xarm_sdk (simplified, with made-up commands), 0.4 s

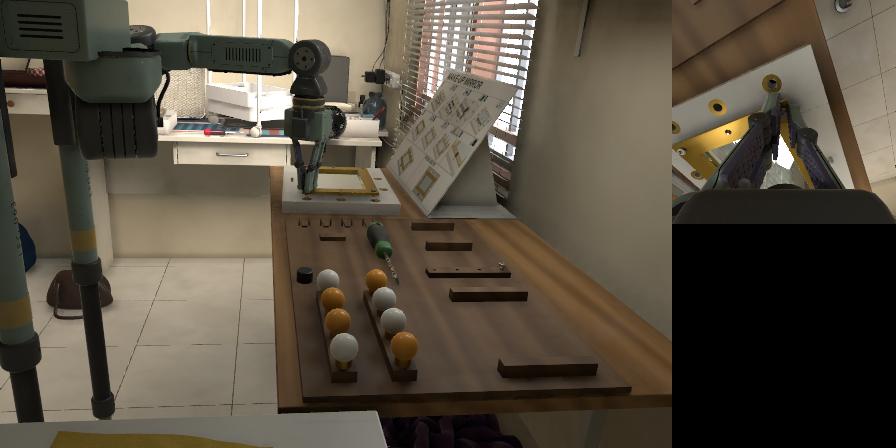R 518 261 55, 0 0 -100, -92 39 0, 8. Base. Camera 493 -881 366, 7 94 -33, 100 -6 5
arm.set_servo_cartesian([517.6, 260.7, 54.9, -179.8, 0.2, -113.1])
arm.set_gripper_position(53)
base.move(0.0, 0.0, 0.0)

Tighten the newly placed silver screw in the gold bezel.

arm.set_servo_cartesian([518.7, 261.0, 54.8, -179.9, 0.2, -168.6])
arm.set_gripper_position(0)
base.move(-0.2, 0.0, 0.0)
